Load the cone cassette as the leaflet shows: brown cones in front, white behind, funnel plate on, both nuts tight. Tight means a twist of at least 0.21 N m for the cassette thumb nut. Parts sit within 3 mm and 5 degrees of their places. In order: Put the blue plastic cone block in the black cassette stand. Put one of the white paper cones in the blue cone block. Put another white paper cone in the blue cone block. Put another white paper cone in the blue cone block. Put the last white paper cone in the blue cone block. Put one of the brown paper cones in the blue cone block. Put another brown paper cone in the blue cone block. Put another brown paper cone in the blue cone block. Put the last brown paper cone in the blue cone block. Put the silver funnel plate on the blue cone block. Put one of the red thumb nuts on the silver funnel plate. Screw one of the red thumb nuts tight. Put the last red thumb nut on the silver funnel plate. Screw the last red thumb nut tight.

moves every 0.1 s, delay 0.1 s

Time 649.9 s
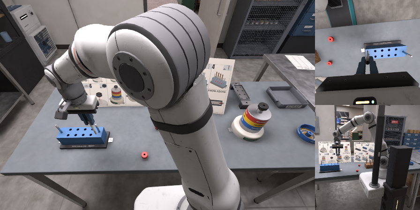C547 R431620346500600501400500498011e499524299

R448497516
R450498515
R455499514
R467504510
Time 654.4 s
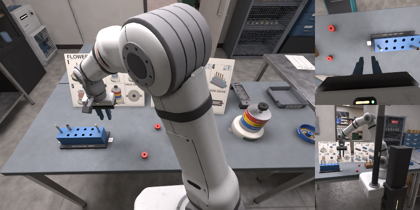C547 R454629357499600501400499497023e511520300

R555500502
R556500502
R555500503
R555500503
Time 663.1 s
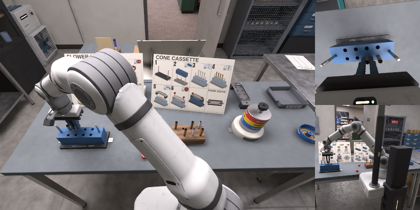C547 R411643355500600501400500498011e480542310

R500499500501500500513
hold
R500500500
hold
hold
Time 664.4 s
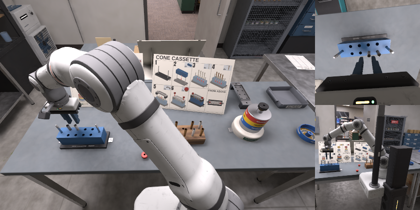C547 R415630354499600502400499498024e488533306

R550495498
R555499498
R556500498
R556500498
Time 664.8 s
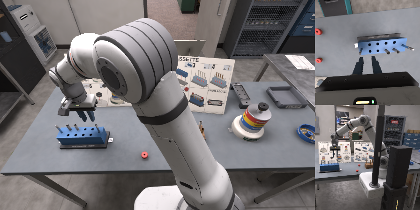C547 R436628354499600502400499498024e502524302

R555501498
R555500498
R556500498
R556500498
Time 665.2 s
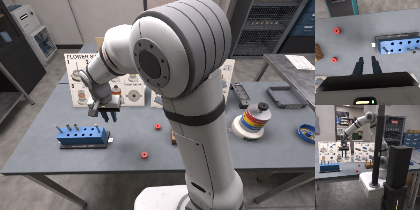C547 R460628353499600502400499498024e516518296

R555501499
R555501499
R555500499
R556500498
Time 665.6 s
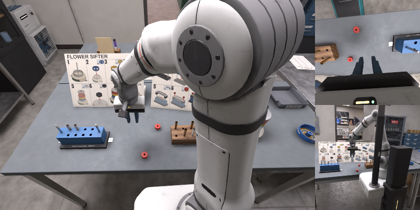C547 R484629353499600502400499498024e527514290

R556500498
R555500499
R555500499
R556501499
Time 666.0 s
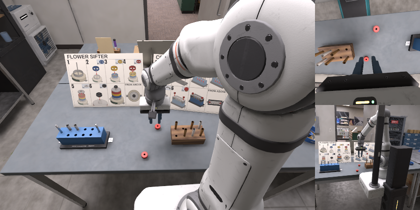C547 R507629352499600502400499498024e535512284

R556501499
R556500499
R555500499
R549504499
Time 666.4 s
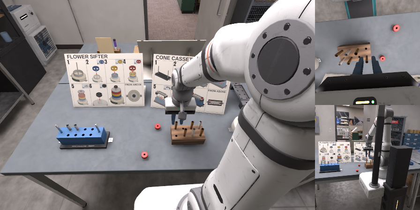C547 R531630352499600502400499498024e539512280

R539510500
R525515501
R512517501
R504513500
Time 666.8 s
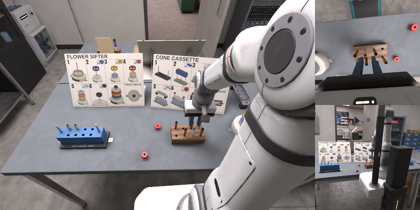C547 R545634351500600501400500498024e541512284

hold
R500501500500500500500
R500500501
hold
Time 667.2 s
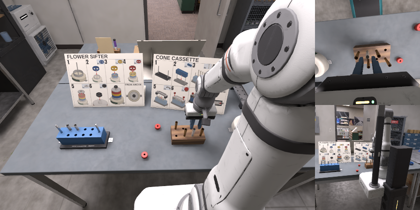C547 R545637351500600501400500498024e541512286

R500502501
R500505500
R500511500
R500517500
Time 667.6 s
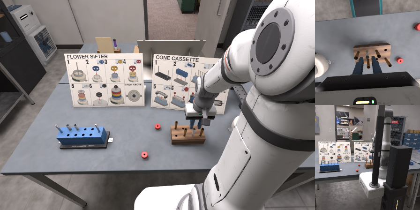C547 R545638352500600501400500498024e541513288

R500519500
R500515500
R500509500
hold
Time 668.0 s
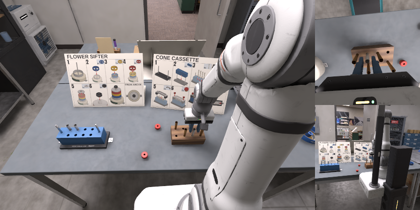C547 R545645352500600501400500498024e541514294

hold
R500500500500500500485
hold
hold
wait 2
